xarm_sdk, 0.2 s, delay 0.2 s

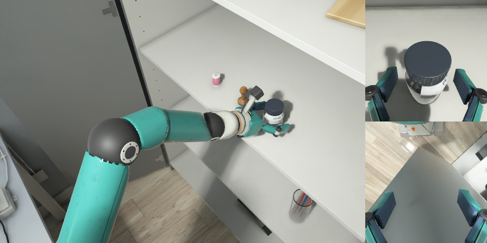R 367 53 292, 0 0 -100, 0 100 0, 96. L 470 736 42, 73 53 -44, 59 -81 0, 88. Camera 383 120 783, -18 61 -77, 98 13 -13
right.set_servo_cartesian([367.3, 52.8, 291.9, 180.0, -0.1, 179.9])
right.set_gripper_position(850)
left.set_servo_cartesian([470.4, 736.0, 41.9, 179.6, -64.1, 36.5])
left.set_gripper_position(781)

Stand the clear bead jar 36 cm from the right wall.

left.set_servo_cartesian([461.7, 728.7, 46.6, 179.6, -64.1, 36.5])
left.set_gripper_position(796)
